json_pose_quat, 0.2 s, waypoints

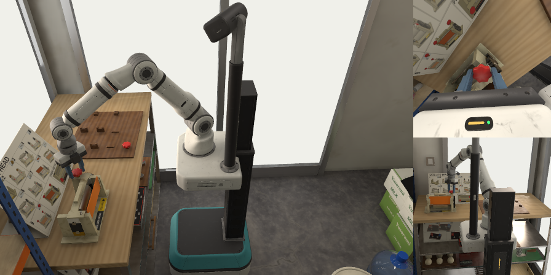R 571 259 161, -1 0 -100, -66 -75 0, 42. Base. Camera 84 1231 1099, -4 -78 -62, -100 4 1
{"arm": {"position": [0.571, 0.259, 0.161], "rotation": [0.000, 0.936, -0.353, -0.005], "gripper": 0.042}, "base": [0.000, 0.000, 0.000]}

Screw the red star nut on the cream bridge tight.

{"arm": {"position": [0.571, 0.258, 0.161], "rotation": [0.000, 0.929, -0.369, -0.005], "gripper": 0.032}}
